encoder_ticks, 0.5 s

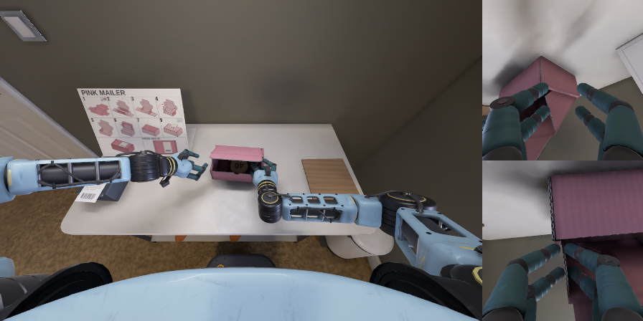R joints 43 36 -93 117 -24 -84 11, 475 -84 102, 91 -2 -42, 6 99 8, 4, tips 18 -10 130, 19 10 130, -19 15 132, -19 -5 128. L joints 95 66 -128 126 32 -30 -46, 468 167 116, 55 -38 -75, 70 70 15, 37, tips 18 27 131, 19 -27 131, -19 -26 130, -19 27 131. Torso joints 696. Base. Head 0 55. Camera 124 1 635, 57 0 -82, 0 -100 0
2539,2462,991,3382,1778,1096,2178,4,18,-10,130,19,10,130,-19,15,132,-19,-5,128,3132,2797,597,3477,2414,1703,1527,37,18,27,131,19,-27,131,-19,-26,130,-19,27,131,696,0,0,2048,2048,2675

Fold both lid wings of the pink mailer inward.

2579,2584,965,3526,1814,1102,2112,10,18,-13,131,19,13,130,-19,16,131,-19,-11,129,3150,2577,675,3128,3279,1527,510,48,18,32,131,19,-32,131,-19,-32,131,-19,31,131,694,0,0,2048,2046,2674
